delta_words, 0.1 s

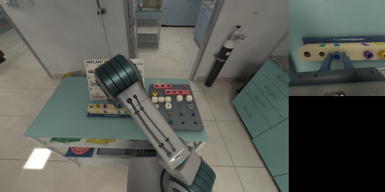R -173 659 497, 0 100 -1, -100 0 -3, 33. Base. Camera 736, 0 75 66, 100 0 0

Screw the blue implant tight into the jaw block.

R right 1 near 1 ccw 30
